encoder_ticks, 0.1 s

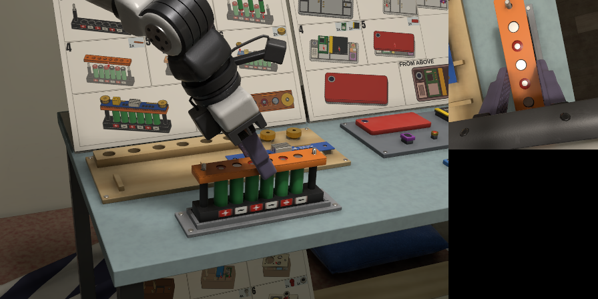R joints -54 105 93 124 107 65 -65, 743 -78 79, 48 -10 -87, -21 -98 0, 34. Torso joints 617. Base. Camera 297 -695 438, 49 77 -41, 85 -53 1
1435,3237,3111,3457,3260,2786,1308,34,617,0,0,2048

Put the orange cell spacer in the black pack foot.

1434,3237,3112,3458,3262,2785,1309,48,617,0,0,2048
